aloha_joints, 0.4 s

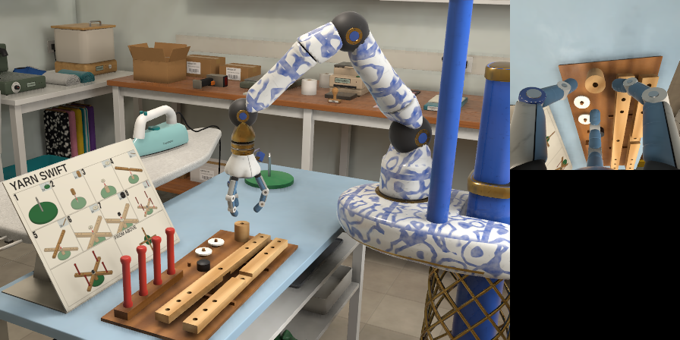R joints -52 31 -17 105 12 45 -119, 415 280 879, 0 -1 -100, -84 54 0, 58, tips 0 -37 147, 32 18 146, -32 18 146. Torso joints 504. Base. Camera -321 1633 1465, 44 -85 -30, -89 -46 2
[-0.900, 0.545, -0.294, 1.841, 0.206, 0.791, -2.073, 0.40, 0.000, -0.037, 0.147, 0.032, 0.018, 0.146, -0.032, 0.018, 0.146, 0.504, 0.000, 0.000, 0.000]

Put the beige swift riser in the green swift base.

[-0.898, 0.642, -0.284, 1.853, 0.262, 0.686, -2.110, 0.41, 0.000, -0.037, 0.147, 0.032, 0.018, 0.146, -0.032, 0.018, 0.146, 0.504, 0.000, 0.000, 0.000]
